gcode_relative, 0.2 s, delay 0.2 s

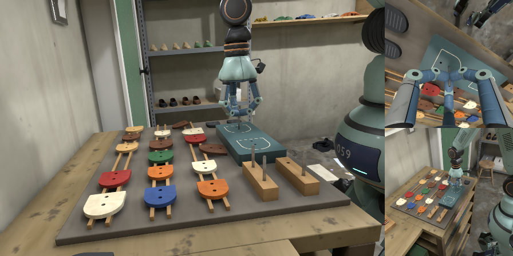R 340 -65 74, 0 2 -100, 1 100 2, 0, tips 0 -7 132, 7 4 132, -7 4 131. Base. Camera 525 537 229, -10 -96 -28, -99 12 -7

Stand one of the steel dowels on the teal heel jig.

G91 G1 X0.1 Y-0.1 Z-5.3 A0.0 B0.0 C0.0 S0.4
